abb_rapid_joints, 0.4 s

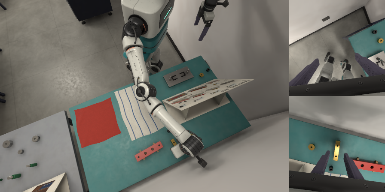R joints 72 51 -43 36 -124 99 -170, 518 -601 937, -1 0 -100, -54 -84 0, 50. L joints 104 45 -91 126 -77 91 -66, 339 150 1018, 0 0 -100, 54 -84 0, 128. Torso joints 387. Base. Camera 370 -685 1758, -18 30 -94, 89 46 -2
T_ROB_R: MoveAbsJ [71.6,50.8,-42.7,36.1,-123.8,99.2,-169.6], vmax, fine, tool0;
T_ROB_R: g_MoveTo 50.0;
T_ROB_L: MoveAbsJ [104.0,44.6,-91.4,126.4,-76.9,90.8,-65.6], vmax, fine, tool0;
T_ROB_L: g_MoveTo 128.0;
Set_torso [387.2];
Set_base [0.0,0.0,0.0];

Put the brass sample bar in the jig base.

T_ROB_R: MoveAbsJ [67.2,51.0,-42.4,36.8,-122.0,95.2,-169.6], vmax, fine, tool0;
T_ROB_L: MoveAbsJ [103.9,44.7,-91.4,126.5,-76.9,90.8,-65.7], vmax, fine, tool0;
